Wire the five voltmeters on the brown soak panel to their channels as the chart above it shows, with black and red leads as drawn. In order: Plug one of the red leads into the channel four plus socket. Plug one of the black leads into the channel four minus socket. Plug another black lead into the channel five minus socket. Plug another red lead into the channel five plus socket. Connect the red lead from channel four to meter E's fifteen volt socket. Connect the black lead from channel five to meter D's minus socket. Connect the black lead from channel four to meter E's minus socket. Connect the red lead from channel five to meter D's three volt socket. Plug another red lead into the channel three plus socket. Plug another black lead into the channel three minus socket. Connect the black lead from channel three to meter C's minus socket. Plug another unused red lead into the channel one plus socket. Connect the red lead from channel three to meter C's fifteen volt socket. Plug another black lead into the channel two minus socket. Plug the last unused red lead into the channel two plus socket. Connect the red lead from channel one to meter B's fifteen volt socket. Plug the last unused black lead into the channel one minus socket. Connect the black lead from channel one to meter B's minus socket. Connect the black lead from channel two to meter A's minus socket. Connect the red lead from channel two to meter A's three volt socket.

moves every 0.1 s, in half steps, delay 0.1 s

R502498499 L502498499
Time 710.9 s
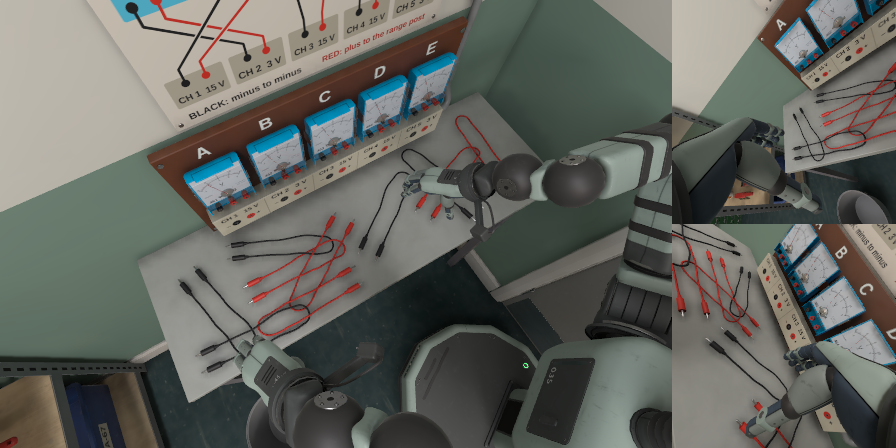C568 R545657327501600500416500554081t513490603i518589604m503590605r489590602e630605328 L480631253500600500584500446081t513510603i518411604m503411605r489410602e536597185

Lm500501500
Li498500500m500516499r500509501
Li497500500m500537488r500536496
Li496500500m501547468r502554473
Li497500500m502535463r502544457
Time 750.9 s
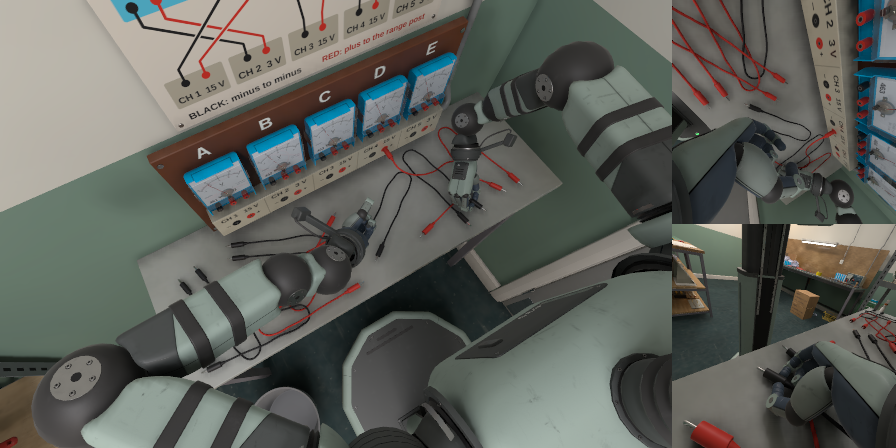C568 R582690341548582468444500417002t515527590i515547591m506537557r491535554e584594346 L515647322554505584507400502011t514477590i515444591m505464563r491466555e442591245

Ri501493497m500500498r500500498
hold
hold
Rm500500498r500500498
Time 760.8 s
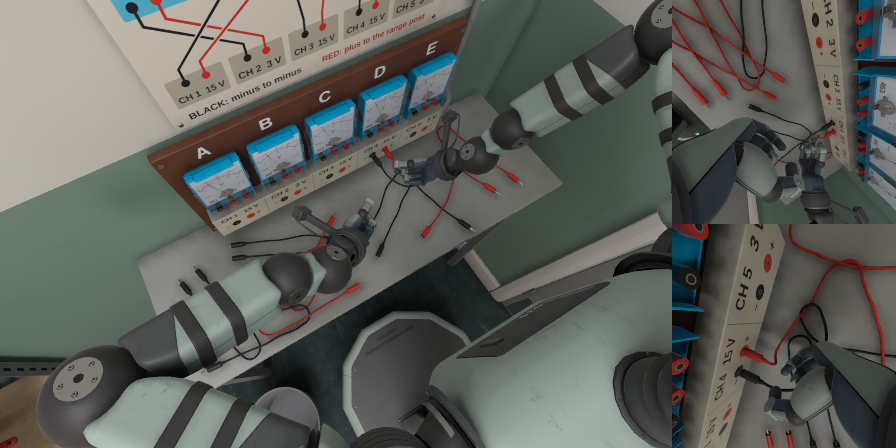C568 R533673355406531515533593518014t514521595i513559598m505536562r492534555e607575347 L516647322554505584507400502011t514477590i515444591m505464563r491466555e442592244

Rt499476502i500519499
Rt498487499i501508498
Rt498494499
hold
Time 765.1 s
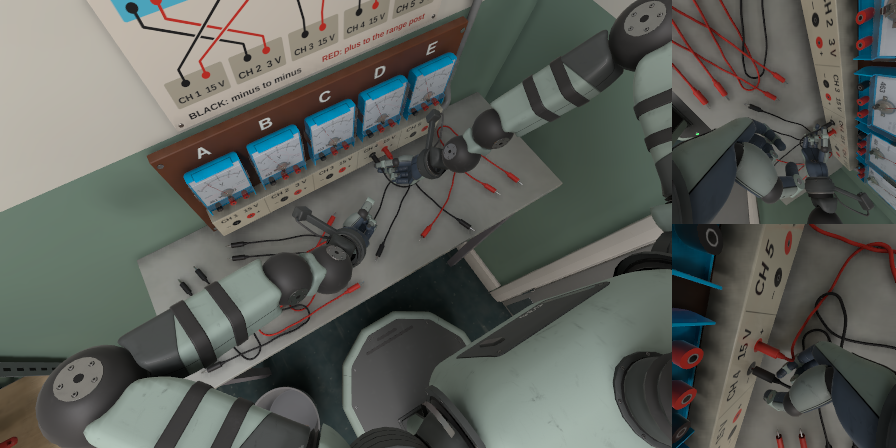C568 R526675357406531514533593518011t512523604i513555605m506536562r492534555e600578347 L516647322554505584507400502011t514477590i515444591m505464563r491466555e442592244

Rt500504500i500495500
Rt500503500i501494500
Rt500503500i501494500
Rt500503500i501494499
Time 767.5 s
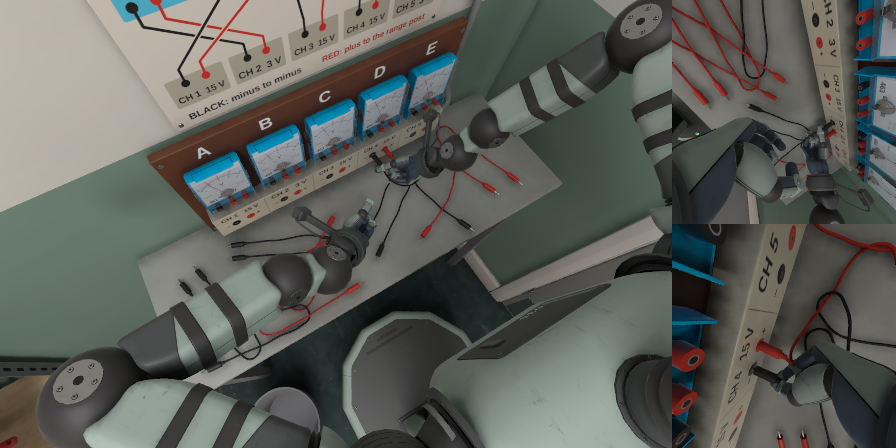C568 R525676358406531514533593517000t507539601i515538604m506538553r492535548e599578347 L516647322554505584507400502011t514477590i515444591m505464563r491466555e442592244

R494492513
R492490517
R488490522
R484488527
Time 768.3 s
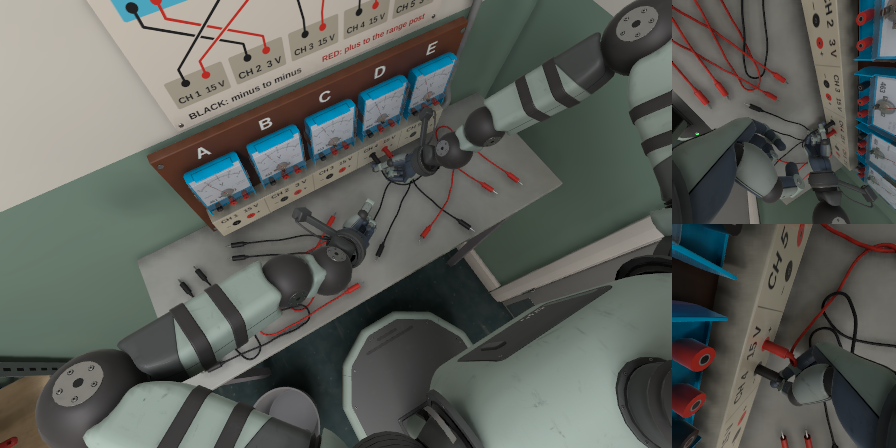C568 R523676359406532513534593517000t507543600i515538604m506538553r492536547e598579347 L516647322554505584507400502011t514477590i515444591m505464563r491466555e442592244

R488484526
hold
R489484528
R492484529
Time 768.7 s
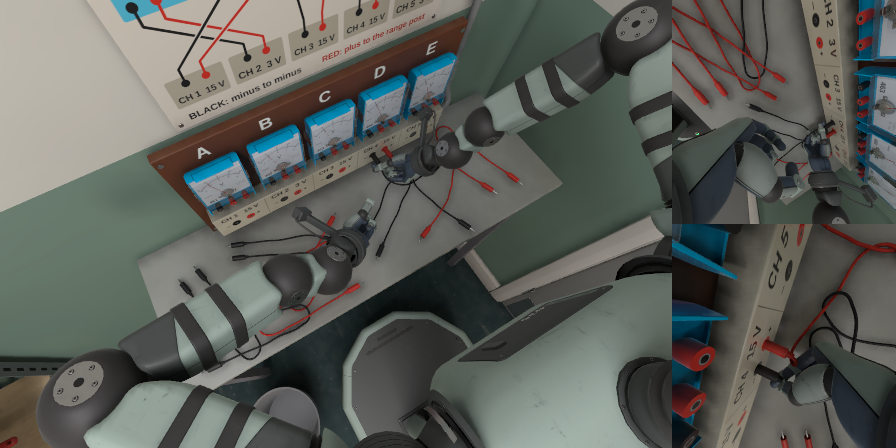C568 R523676359406532513534593517000t507543599i515538604m506538553r492536547e597579347 L516647322554505584507400502011t514477590i515444591m505464563r491466555e442592244

R492486529
R492488529
R489490528
hold
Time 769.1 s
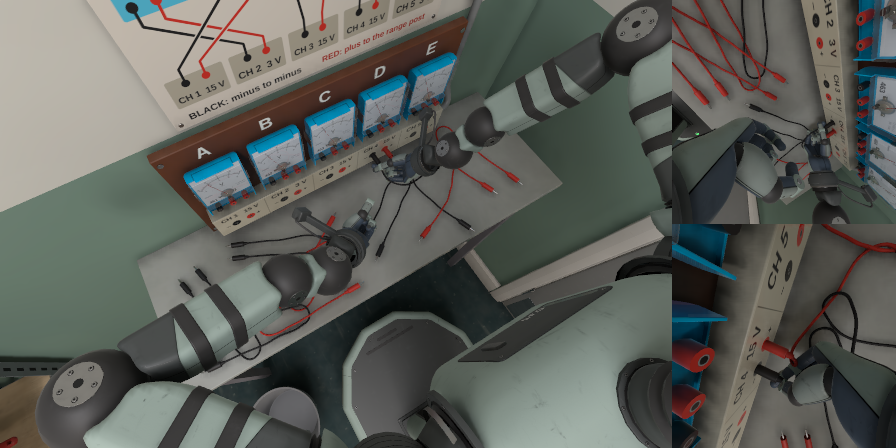C568 R523676359406532513534593517000t507543599i515538604m506538553r492536547e598579347 L516647322554505584507400502011t514477590i515444591m505464563r491466555e442592244

hold
hold
hold
hold
R496490512
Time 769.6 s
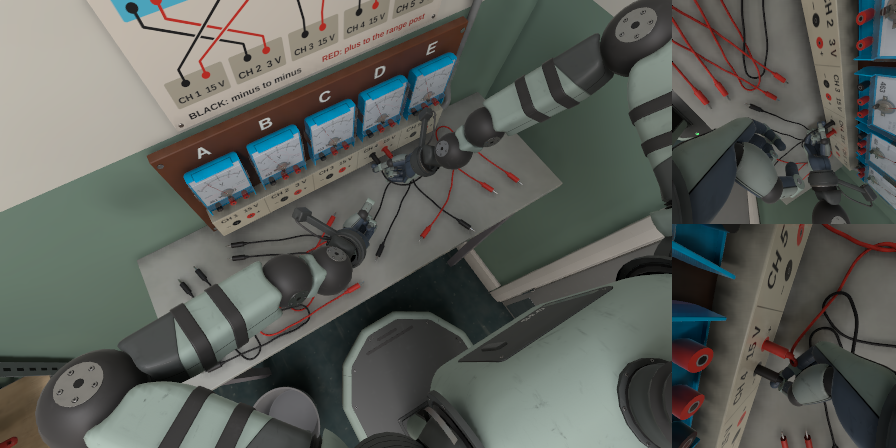C568 R523676359406532513534593517000t507543599i515537603m506538553r492536547e597579347 L516647322554505584507400502011t514477590i515444591m505464563r491466555e442592244

R502494499t508516491i505476484
R503498493t507508496i503485491m500500502r500499502
R505498490t505491503i499506500m500500504r500499504
R505496490t503479505i497521503m500498507r500497506
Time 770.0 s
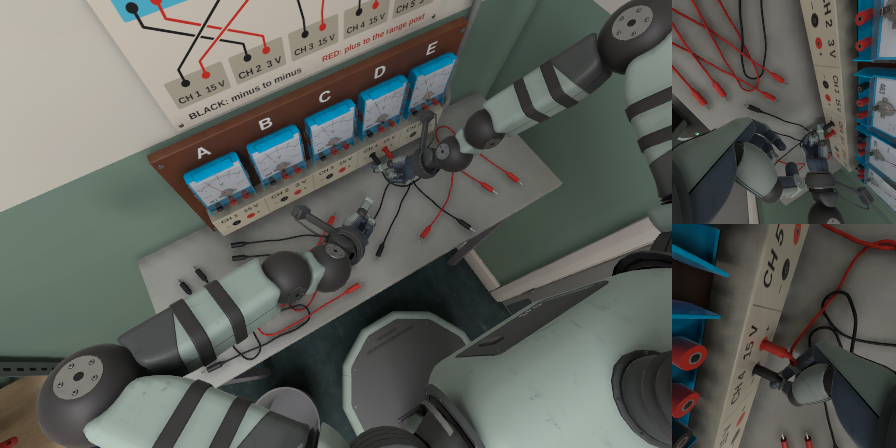C568 R523677358406531515533593518000t508543599i515536603m506538554r492536548e598579347 L515647323554506584507400502011t514477590i515444591m505464563r491466555e442592244

R508496490t503476506i497522503m500499507r500498506
R520494487t505475505i497525503r500499506
R533492484t504490502i499510501r500501505
R545488481t502498500i500502500m500500501r500501504
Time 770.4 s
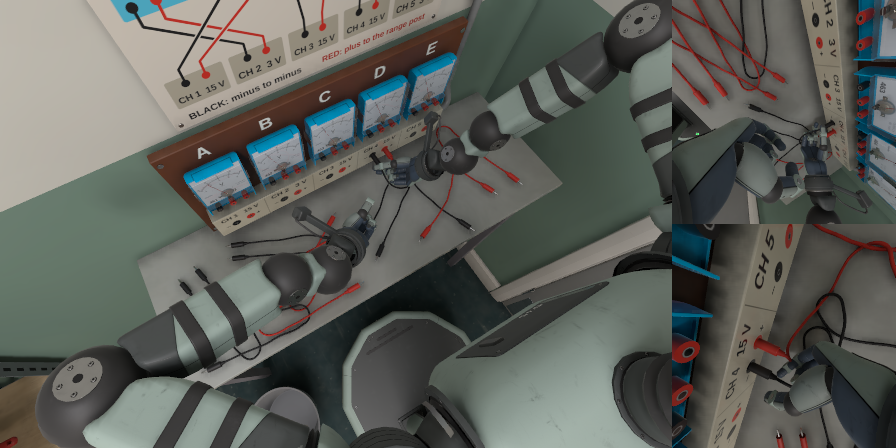C568 R526675356406531515533593519016t511519605i512559605m506536561r492533555e599578347 L516647322554505584507400502011t514477590i515444591m505464563r491466555e442592244

R550486478t501502500i500498500
R534490483
Rr500500499
Ri500499500
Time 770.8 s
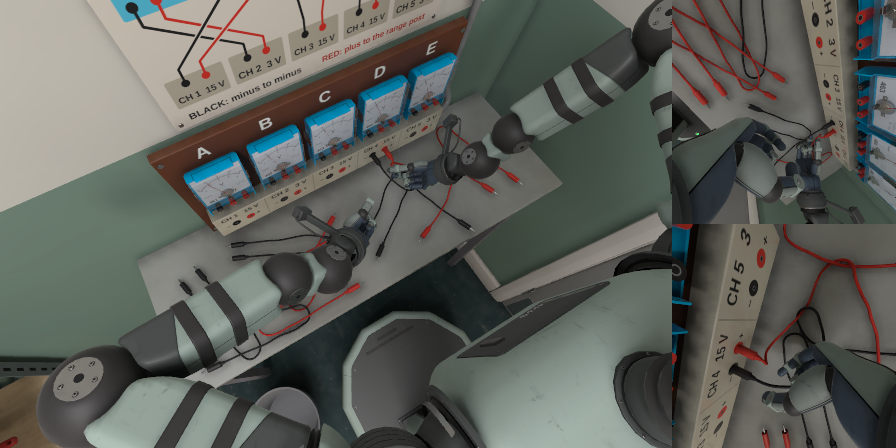C568 R533674353406531515533593518015t513520605i512559605m506536562r492534558e607576347 L516647322554505584507400502011t514477590i515444591m505464563r491466555e442592244

hold
Rr500500499
R502498499r500500499
Ri500501501r500500499
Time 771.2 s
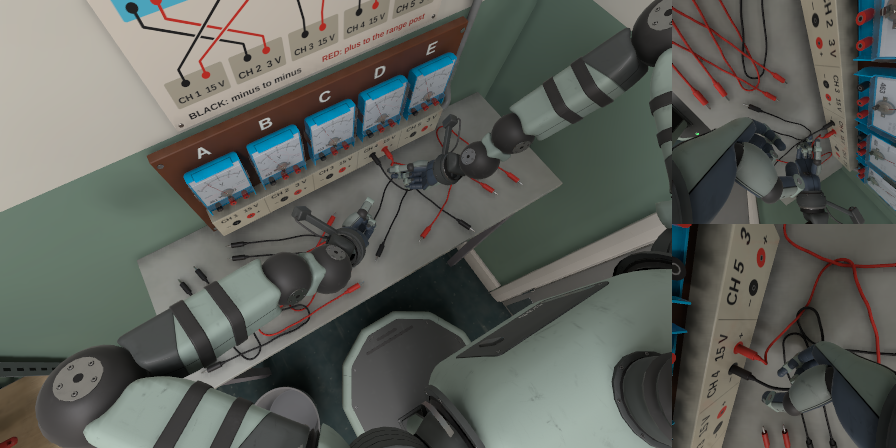C568 R533674353406531515533593518015t513520605i513558605m506536562r492534557e607576347 L516647322554505584507400502011t514477590i515444591m505464563r491466555e442592244

Rt500493501i500509502r500500499
Rt500482501i500519501
Rt500474499i500523499
Rt500476497i501521496
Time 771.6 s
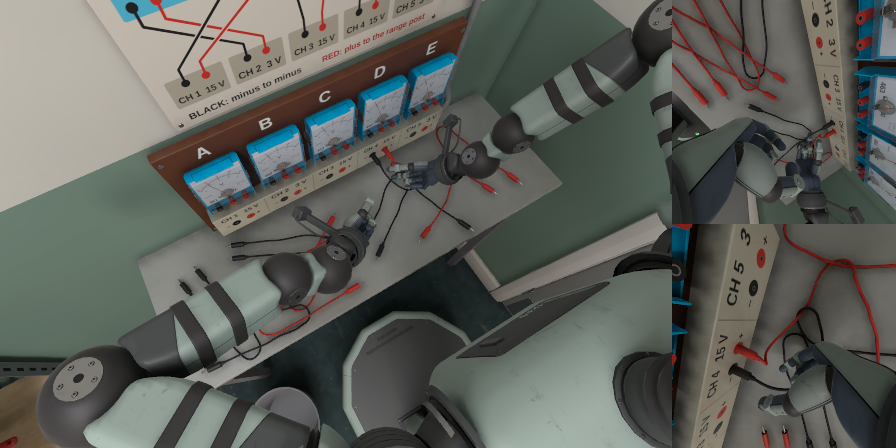C568 R533674353406531514533593518033t513509606i512572607m506536562r492534556e607576347 L516647322554505584507400502011t514477590i515444591m505464563r491466555e442592244

hold
hold
Ri500504499
hold
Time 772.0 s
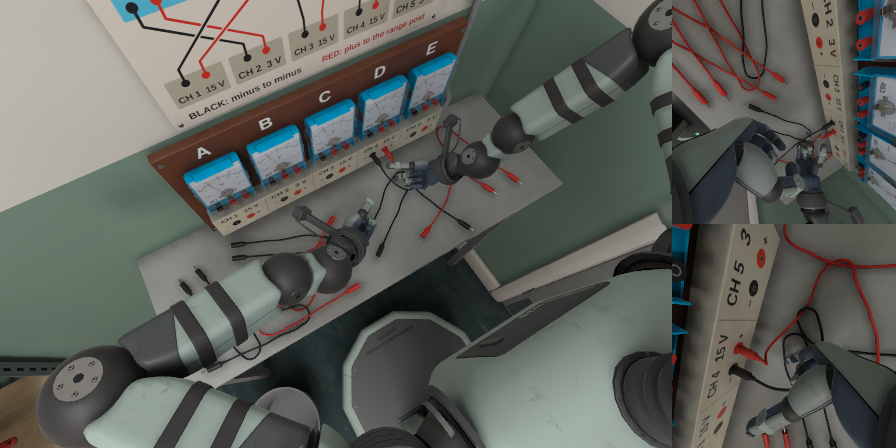C568 R533674353406531515533593518059t513490603i513585605m506536562r492534556e607576347 L516647322554505584507400502011t514477590i515444591m505464563r491466555e442592244

hold
hold
R506494491507490500500t500507501i500499500
R509488485514480500500t500510499i500495501
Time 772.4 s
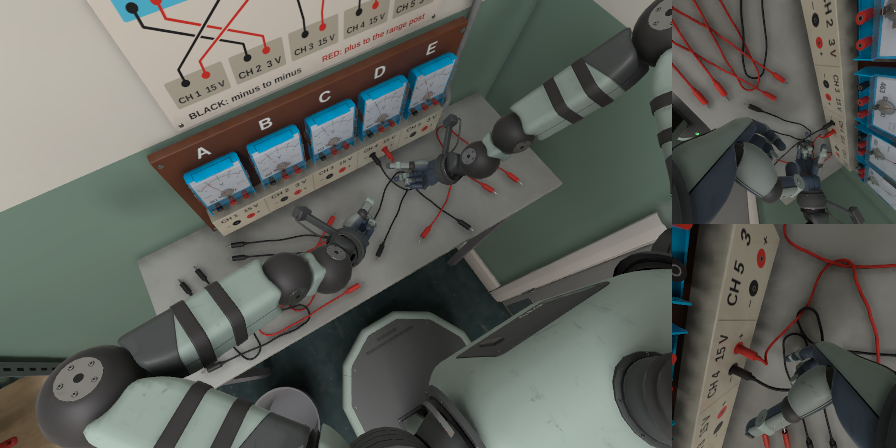C568 R533673353406531514533592519061t513489603i513589604m506536562r492534556e607576347 L516647322554505584507400502011t514477590i515444591m505464563r491466555e442592244

R513484480524470501500t500512495i500492501
R514484477530460502500t500512489i500491496
R514484477534456502500t500511488i499490491
R511484479534456502500t500510492i499491488
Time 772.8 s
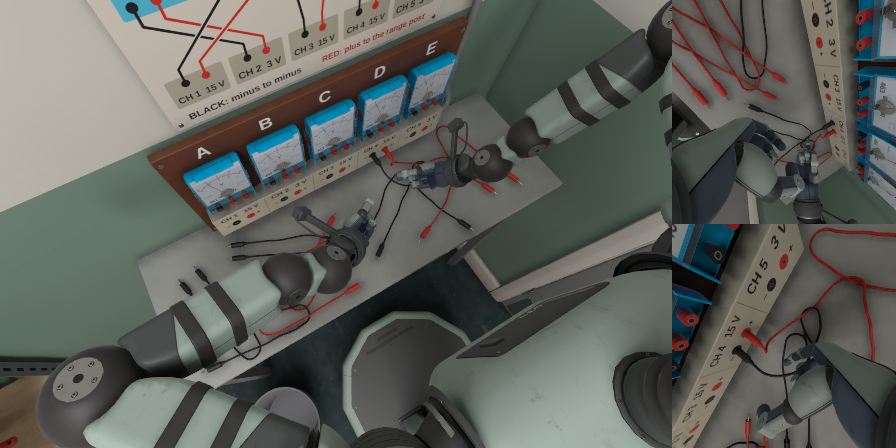C568 R536671348404529496525587542039t513505596i513578603m506536562r492534556e611576347 L516647322554505584507400502011t514477590i515444591m505464563r491466555e442592244

R509486480534454502500t501510496i500491490
R508486479534454502500t501510499i501491495
R507488477534454502500t500505499i501490498
R507488477534456502500i501490500
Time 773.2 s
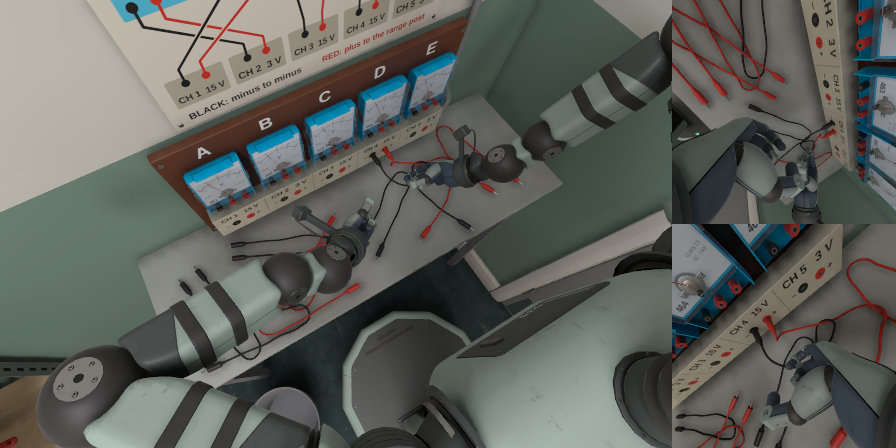C568 R538668344409532473506574568021t514517591i513566592m506536562r492534556e616576346 L516647322554505584507400502011t514477590i515444591m505464563r491466555e442592244

R507488477534456502500i501495500
R504490476536454501500t501503500i501496500
R504492476534454502500t500501500i500498500
R501492476534454502500t501503500
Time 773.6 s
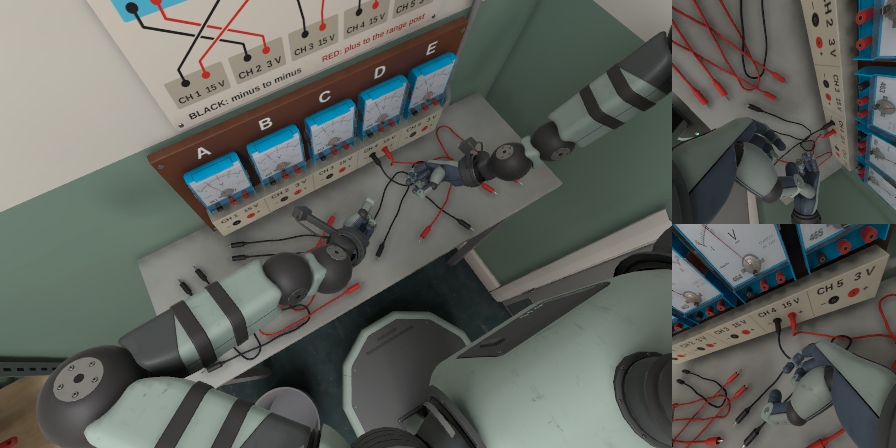C568 R539666338421541454480555581015t514520590i514558592m506536562r492534556e617575346 L516647322554505584507400502011t514477590i515444591m505464563r491466555e442592244

R501494476534456502500t500499500i500499500
R498494475534456502500t500504499i501494498m500500499r500500498
R497496473534454502500t500502500i500499500m500500501r500499500
R497500473534454502500t500502499i500498499m499500500r500500499
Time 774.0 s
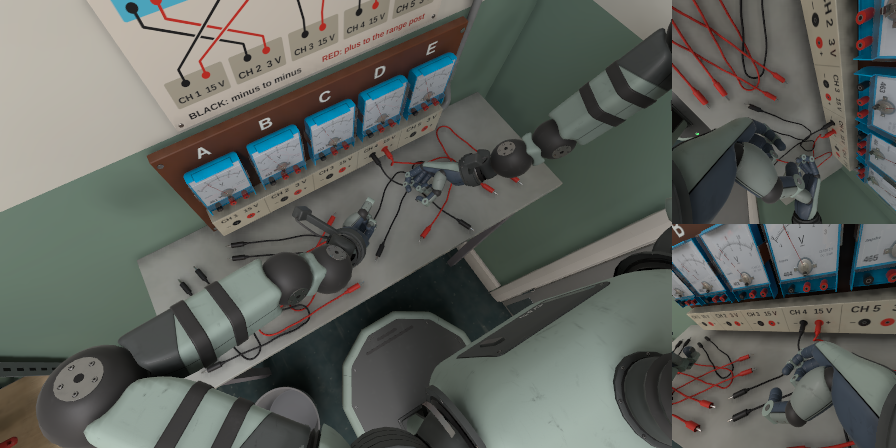C568 R539665333438553442452534581011t514522590i515554591m506536561r492534555e616574346 L516647322554505584507400502011t514477590i515444591m505464563r491466555e442592244

R496504472534456502500t500500501i499503501m500500501r500500501
R492506469534456502500
R487510468533456500500
R482518468533456500500
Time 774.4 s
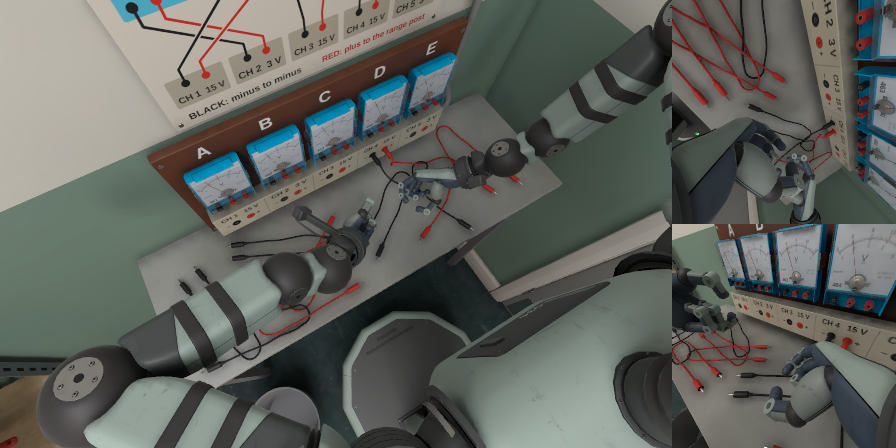C568 R539667327457567439427514567011t514523591i514556591m506536562r492534555e610572346 L516647322554505584507400502011t514477590i515444591m505464563r491466555e442592244

R470536464533458500500
R462552462532460501500
R459554469520474502500
R467546481508490502500
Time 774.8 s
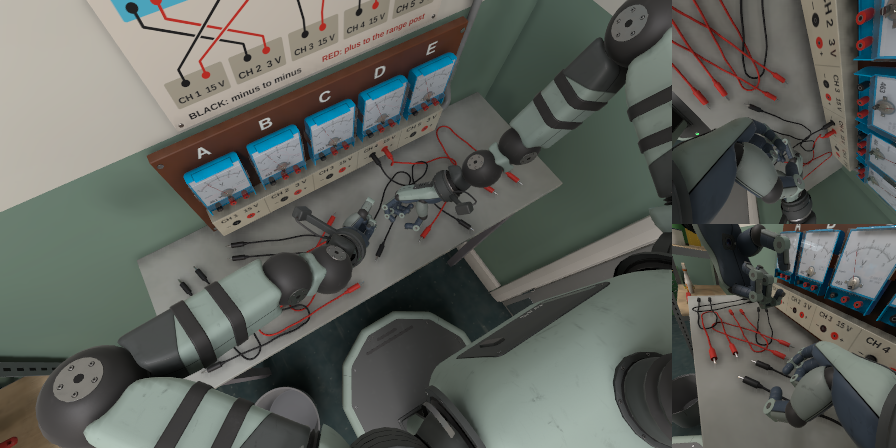C568 R532676321474580446410501544011t514522591i514556592m506536562r492534556e597576347 L516647322554505584507400502011t514477590i515444591m505464563r491466555e442592244

R482528490503498501500
hold
hold
hold
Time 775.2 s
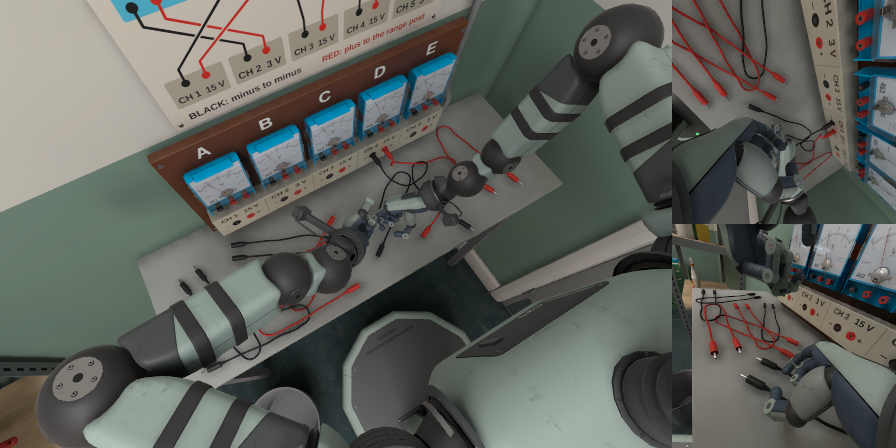C568 R529681319475581447409500542011t514522591i514556592m506536562r492534556e591582347 L516647322554505584507400502011t514477590i515444591m505464563r491466555e442592244

hold
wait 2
R503500501
hold
R502500499
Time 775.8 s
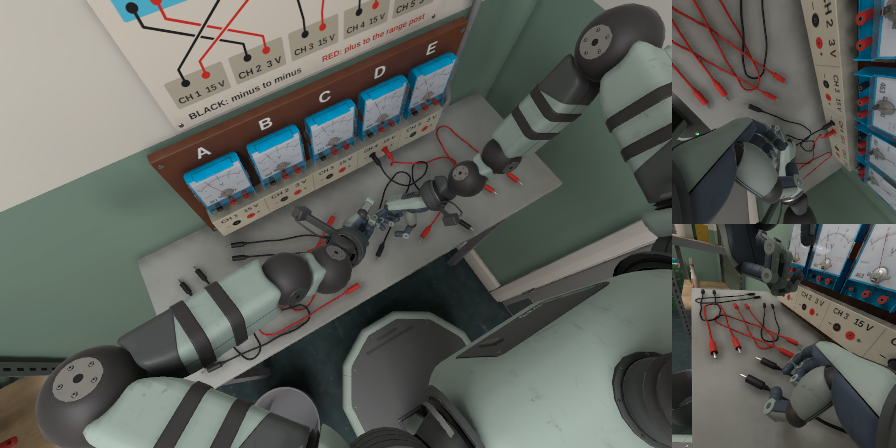C568 R529681319475581447409500542011t514522591i514556592m506536562r492534556e591582347 L516647322554505584507400502011t514477590i515444591m505464563r491466555e442592244

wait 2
R489520479
R477540460502502499500
R480544465
R490534480
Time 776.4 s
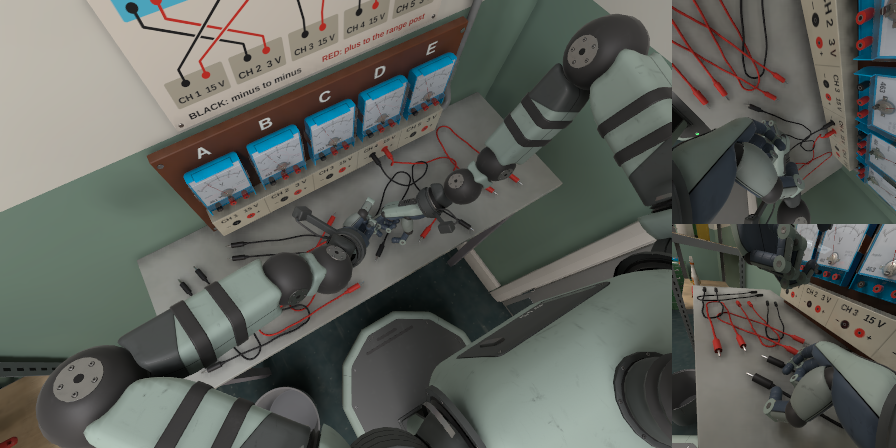C568 R527685315475581447410500543011t514522591i514556592m506536562r492534556e588586346 L516647322554505584507400502011t514477590i515444591m505464563r491466555e442592244

R499522491
R502514496
R502508499
hold
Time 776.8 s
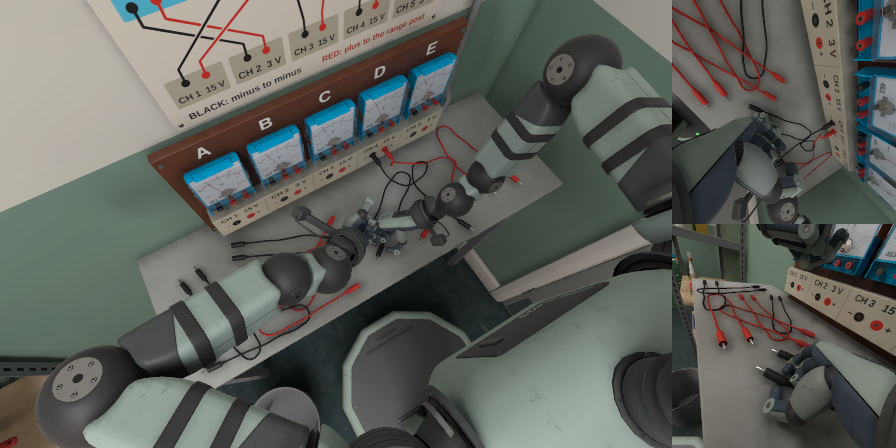C568 R525690313475581448410500543011t515523590i514556592m506536562r492534556e586592346 L516647322554505584507400502011t514477590i515444591m505464563r491466555e442592244

hold
R502506499
R502504496t499502500i500499500
Rt500505500i501495500
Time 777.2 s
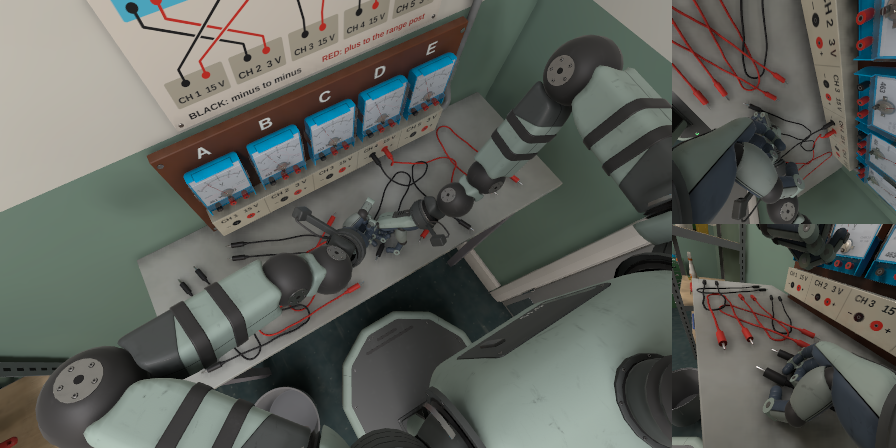C568 R525690313475582448410500543011t515523590i514556591m506536562r492534555e586592346 L516647322554505584507400502011t514477590i515444591m505464563r491466555e442592244

hold
Ri501495500
Ri500495500
Rt499501500i500495500
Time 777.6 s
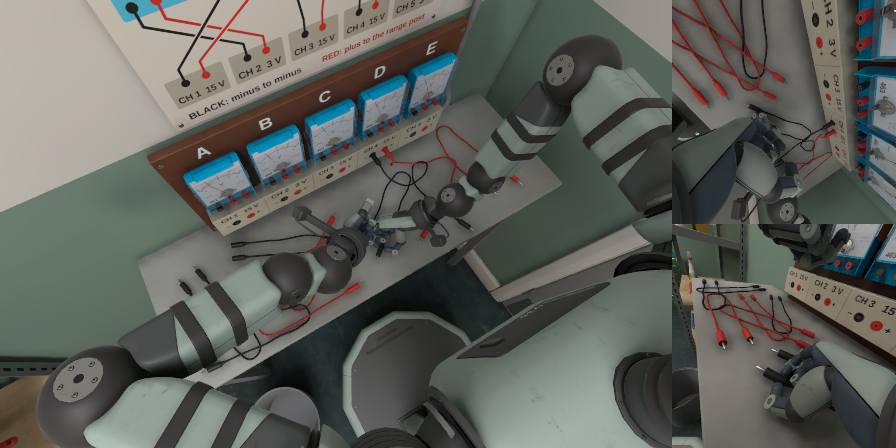C568 R525690313475582448410500543005t515527590i515551591m506536562r492534555e586592346 L516647322554505584507400502011t514477590i515444591m505464563r491466555e442592244

Rt499502500i499500500
Rt499500499i500498499
Rt500503498i501495498m500500498r500500498
Rt500506497i501492496m500500497
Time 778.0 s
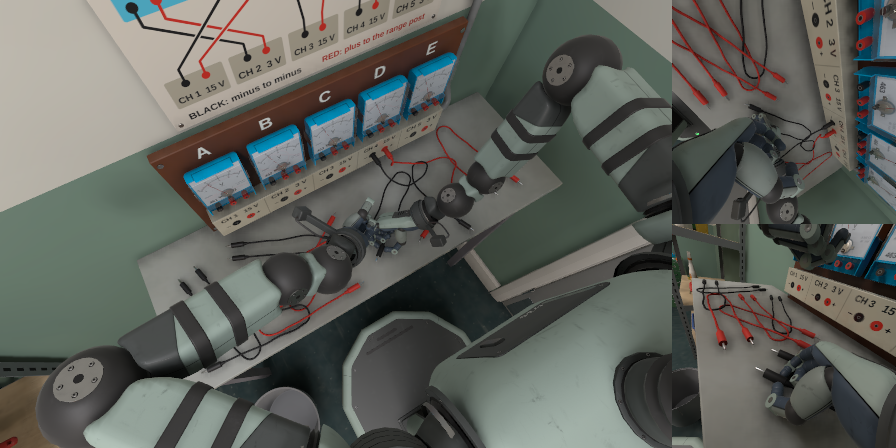C568 R525690313475582448410500543003t515527590i515549592m506536562r492534555e586592346 L516647322554505584507400502011t514477590i515444591m505464563r491466555e442592244

Ri501493497r500500497
Rm500500497
Rr500500498
Ri501494497m500500497r500500498
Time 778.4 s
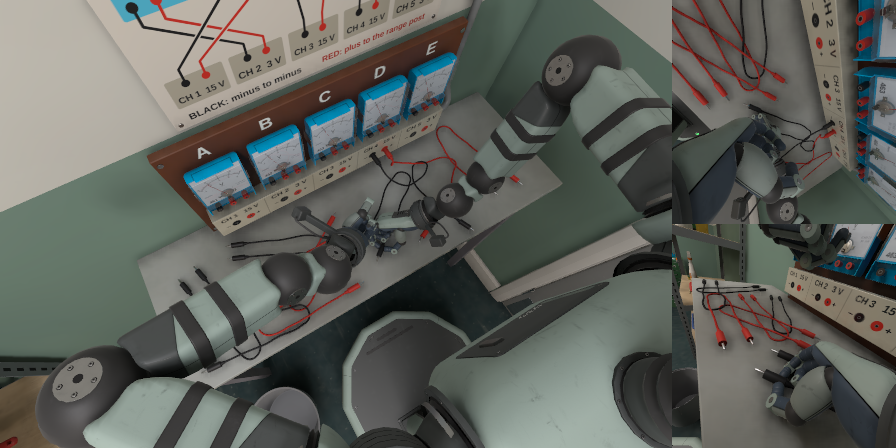C568 R525690313475582448410499543002t515528590i515547591m506536559r491534553e586592346 L516647322554505584507400502011t514477590i515444591m505464563r491466555e442592244

Rr500500498
R505498497t501508497i502492496m500500497r500500498
R509478492t502513494i503487493r500500498 L508500502
R514450489497502499500t502515493i503486492m500500498r500501498 L516498507
R526420493491514496500t501510496i501490495m500501498r500501498 L526498512
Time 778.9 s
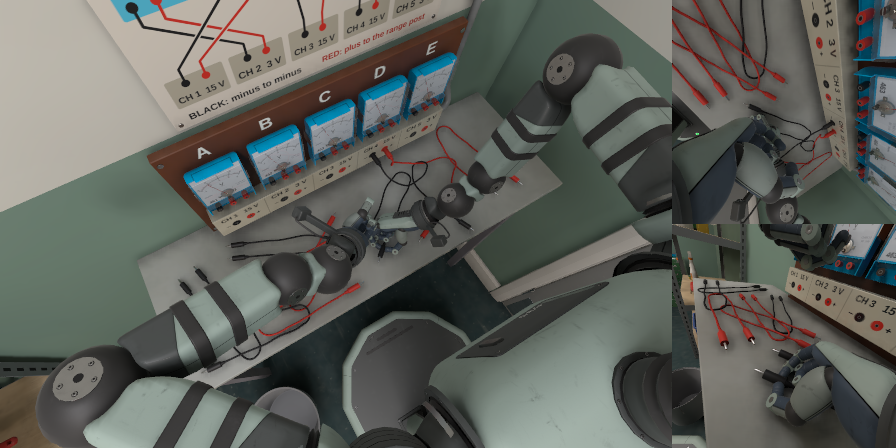C568 R526689312475582448410500543001t515528590i516547591m506536555r491534550e586591346 L516647322554505584507400502011t514477590i515444591m505464563r491466555e442592245

R539406502481526493500t500508497i501493496r500501498 L533498515
R544414510475536490500 L537500517
R542434518469540489500t501510495i501491494r500501499 L535500518
R538452526466544488500t502509496i502492495m500501499r500501499 L532500517
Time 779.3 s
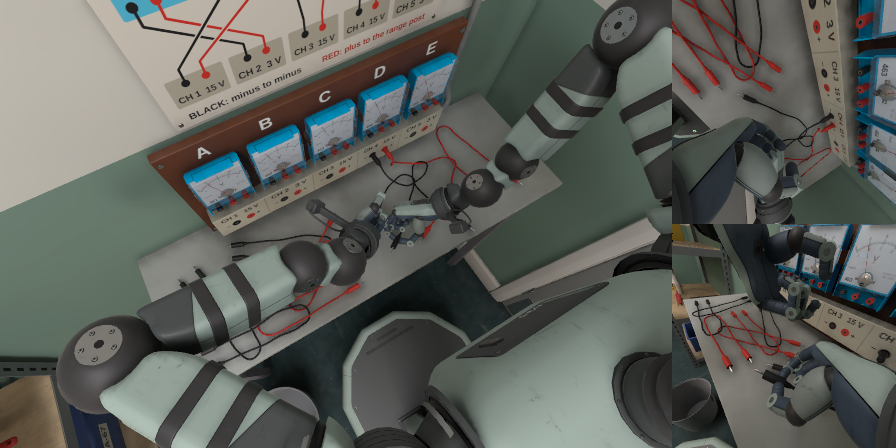C568 R532672312469577444419510557002t514528590i515547592m506537553r491535548e595574346 L522647325554505584507400502011t514477590i515444591m505464563r491466555e445592253

R535462530466546491500t501508496 L532500517
R534470531469546491500i499493496 L534498516
R532476532469546491500t502508496 L534498516
R530482533467546492500 L534498516
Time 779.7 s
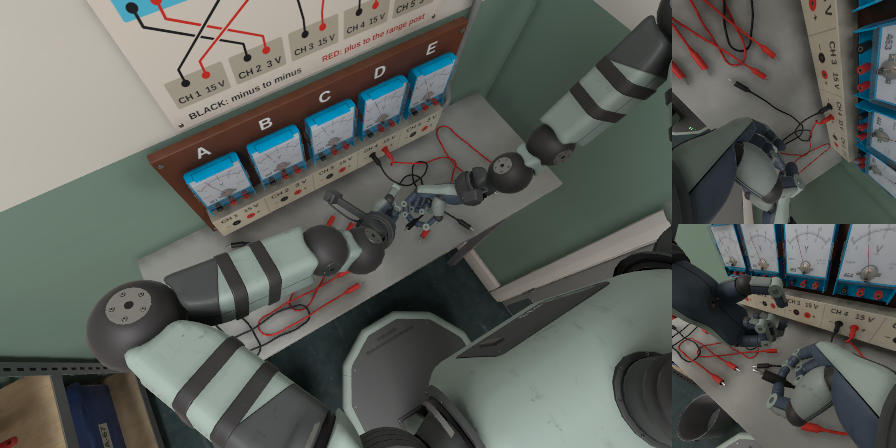C568 R539663319455565439443531576002t514528590i517547592m506538552r491536547e607565344 L529647330554505584507400502011t514477590i515444591m505464563r491466555e449591262

R530484533468546494500 L531500516
R529488534469548496500 L527500513
R526490533469548496500 L520500509
R524494534470548498500
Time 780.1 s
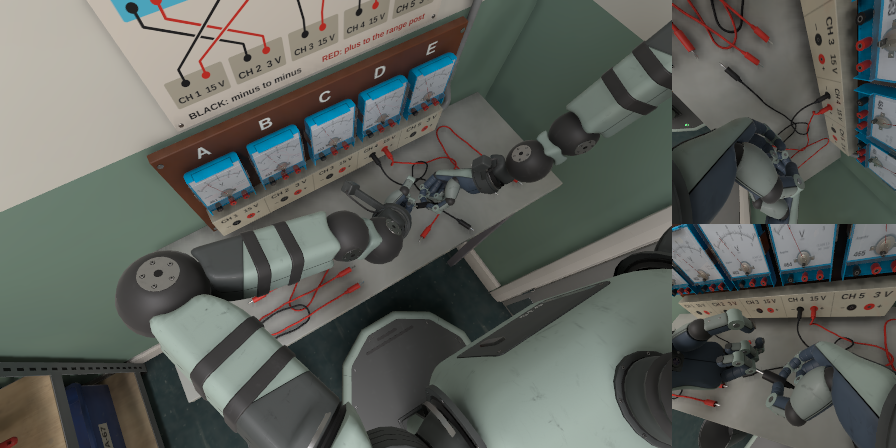C568 R545659326437554444471551581002t515528590i515547592m506538552r491536547e615560341 L536647333554505584507400502011t514477590i515444591m505464563r491466555e455591269

R522496536470548498500 L502498499
R522500538471548499500
R520502539471548499500
R521506541471548502500
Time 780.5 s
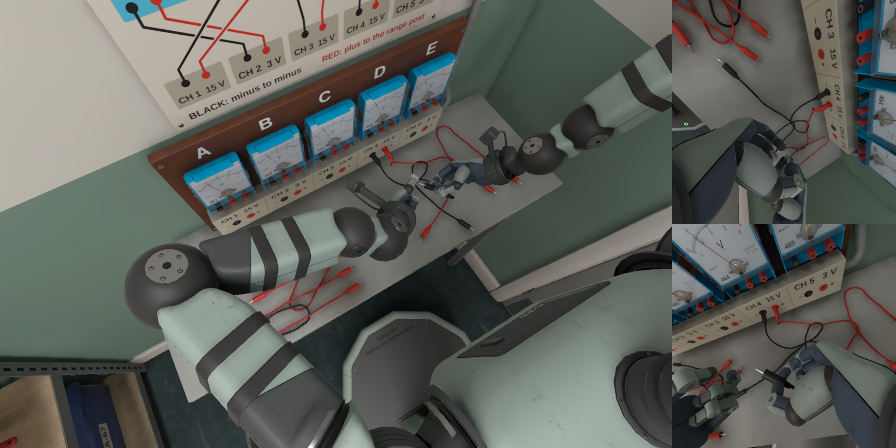C568 R549658335420544459500569573002t515528590i515547592m506538552r491536547e620559340 L537647334554505584507400502011t514477590i515444591m505464563r491466555e456591271

R518508543471550502500
R515512547471550502500
R512516549472550504500t501509496i502492495
R509524556473550505500t501511495i502490494
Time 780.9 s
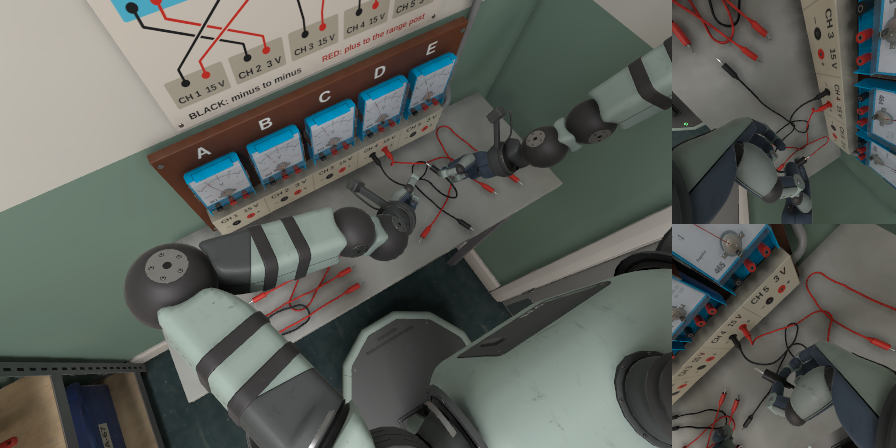C568 R553660345408536481522583552002t515528590i515547592m506538552r491536547e622559340 L537647334554505584507400502011t514477590i515444591m505464563r491466555e456591271

R504532566474548504500t501512494i502489493
R494548577477542505500t501514493i501487492
R483558582482534505500t502515491i502486490
R481552564489522502500t502517490i502485489
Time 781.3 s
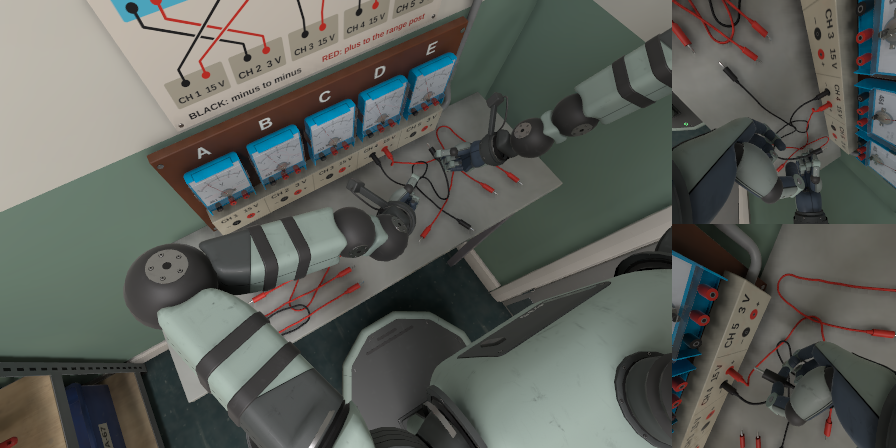C568 R553667360405531507532591527002t515528590i517547592m506538552r491536547e620566343 L537647334554505584507400502011t514477590i515444591m505464563r491466555e456591271

R484534538496510500500
R492514514
Rt501512494i502488493 L501498494
Rt501508497i501492496
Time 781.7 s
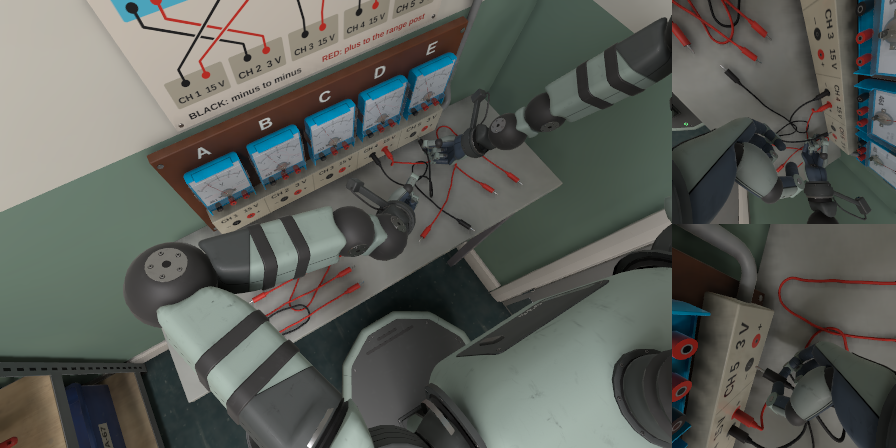C568 R550675370406530515533593518002t515528590i516547592m506538552r491536547e615573346 L537647334554506584507400502011t514477590i515444591m505464563r491466555e456591271

Rt501507497i501493496
hold
hold
hold
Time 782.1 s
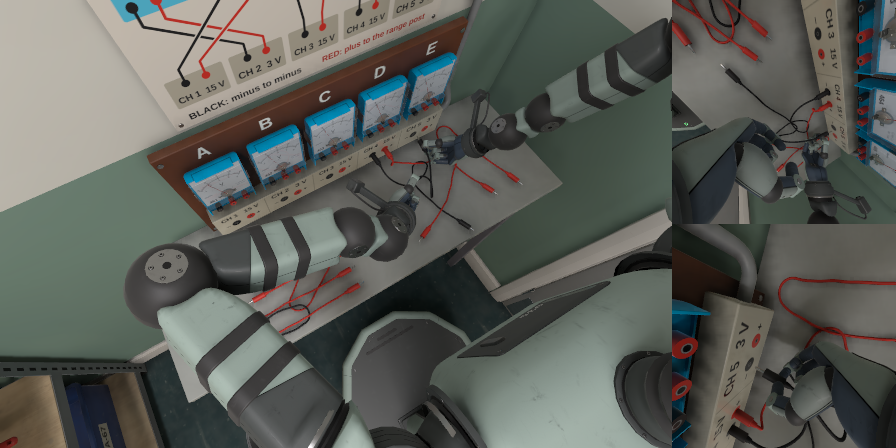C568 R550675370406530515533593519002t515528590i516547592m506538552r491536547e615573346 L537647334554505584507400502011t514477590i515444591m505464563r491466555e456591271

R498498497 L498500497
hold
L499498498
L499498498
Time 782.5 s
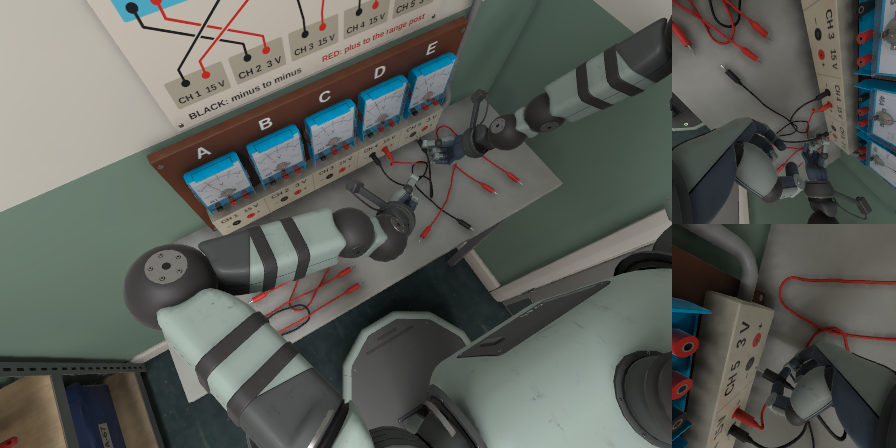C568 R550675370406530515533593519002t515528590i516547592m506538552r491536547e615573346 L537647334554505584507400502011t514477590i515444591m505464563r491466555e456591270

hold
R497500499
R494504502
R492504503
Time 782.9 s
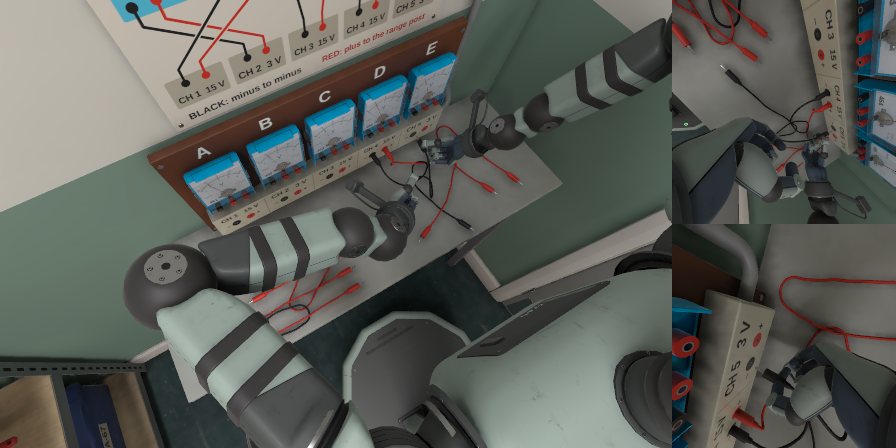C568 R550675370406530515533593519002t515528590i516547592m506538552r491536547e615574346 L537647334554505584507400502011t514477590i515444591m505464563r491466555e456591270

R494502502
hold
hold
hold
R498498501
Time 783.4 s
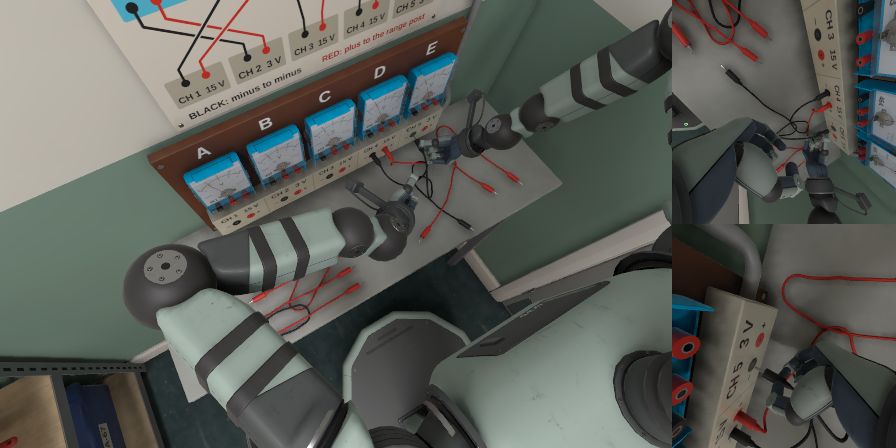C568 R549676371406530515533593519002t515528590i516547592m506538552r491536547e613574346 L536647334554505584507400502011t514477590i515444591m505464563r491466555e456591270

R497500502
R496500505
R496498505
R497498507502500496500
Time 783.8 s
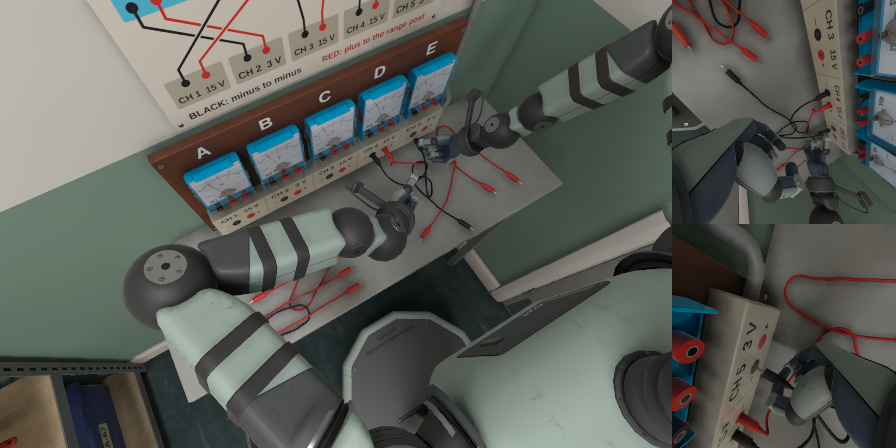C568 R548676372406530515533593519002t515528590i516547592m506538552r491536547e613575347 L536647334554505584507400502011t514477590i515444591m505464563r491466555e456591270

R497496507505500492500
R496494509501500502500
R496494509494500513500t501509496i502491495
R498494508494500513500t501511495i502489494
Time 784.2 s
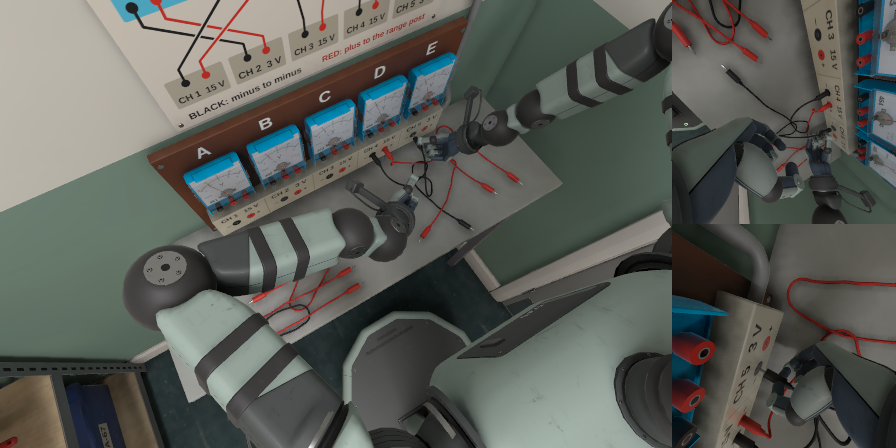C568 R548676373406531515533592519002t515528590i516547592m506538552r491536547e612574346 L536647334554505584507400502011t514477590i515444591m505464563r491466555e456591270

Rt502513494i502487492
Rt503514493i501486490
Rt504515492i503484489
Rt504516491
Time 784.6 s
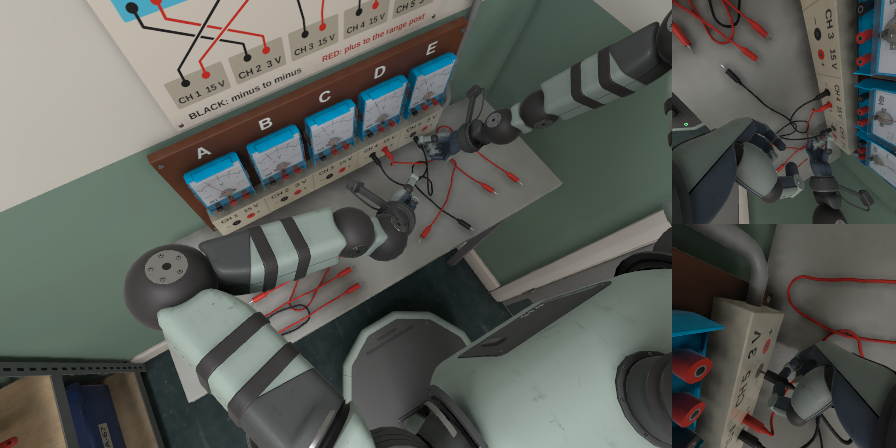C568 R548676374405527514529594516002t514529590i515547592m506538552r491536547e614576347 L537647334554505584507400502011t514477590i515444591m505464563r491466555e456591270

hold
hold
R494494509497500507500
R491492515495500510500
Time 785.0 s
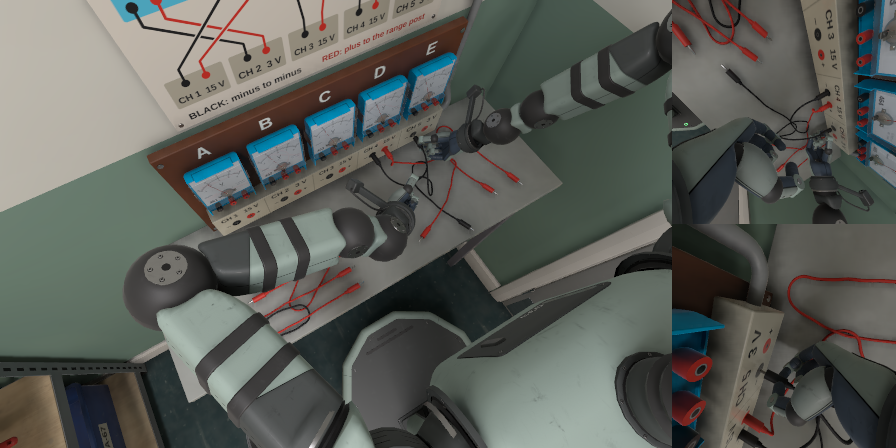C568 R548676374405527514529594516002t514529590i515547592m506538552r491536547e614576347 L537647334554505584507400502011t514477590i515444591m505464563r491466555e456591270

R492492517502500499500
R488490519512500485500
R487490520516500476500
R485490521515500479500
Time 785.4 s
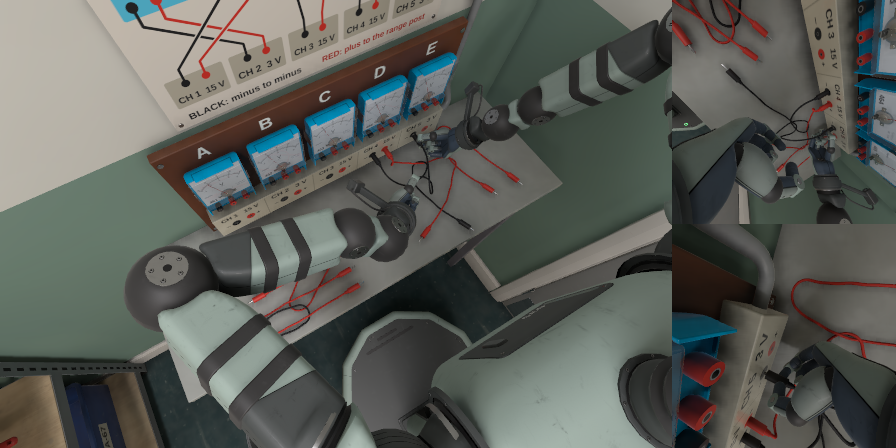C568 R548676375406531514533593518001t513529589i515547592m506538552r491536547e613576347 L537647334554505584507400502011t514477590i515444591m505464563r491466555e456591270

R484492520505500497500
R487490520497502514500
R488490519495502515500
hold
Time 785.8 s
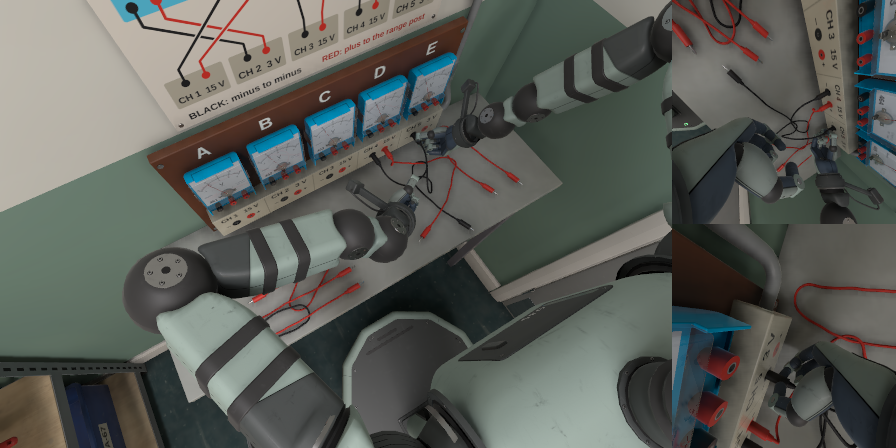C568 R547676376406532514535592518001t513529589i515548592m506538552r491536547e610574347 L537647333554505584507400502011t514477590i515444591m505464563r491466555e456591270

hold
hold
R492494510t503512494i503487492
R498496501t501504499i501495498
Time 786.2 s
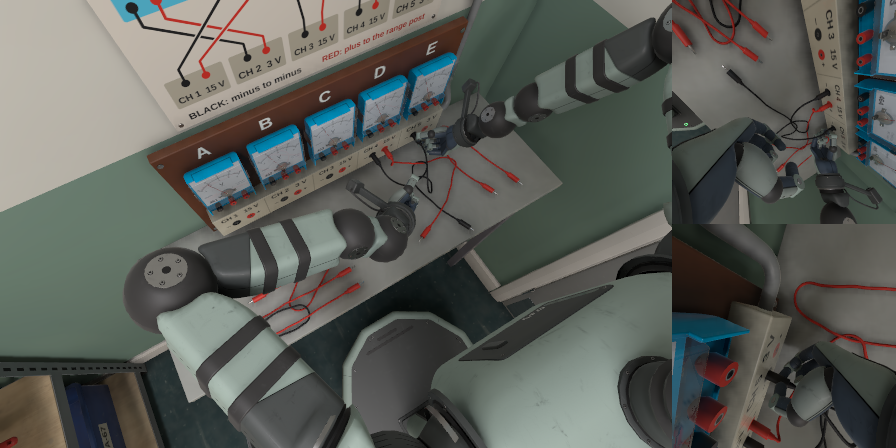C568 R547675376406532514534593517001t513529589i515548592m506538552r491536547e611575347 L537647334554505584507400502011t514477590i515444591m505464563r491466555e456591270

R501498497t500499500i500499500
R501498494i500501500
R503496493
R506496491t500499500i500501500
